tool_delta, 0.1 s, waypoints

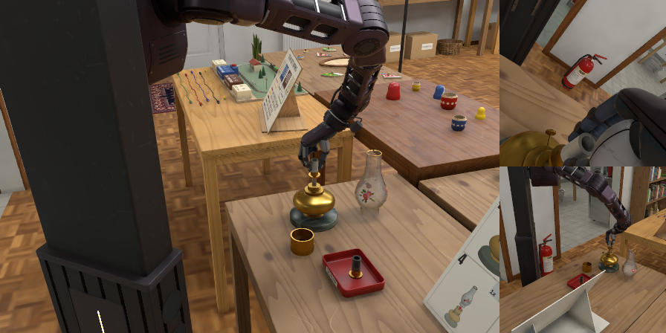R 143 519 1050, 0 100 1, -100 0 1, 12, tips 12 25 105, 19 50 106, 5 49 105, -9 36 47, -18 35 43. Base. Camera 684, -2 44 90, 100 5 0

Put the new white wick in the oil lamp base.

R499499511500500501488t503519494i498487495m500493497r500500500l501499500
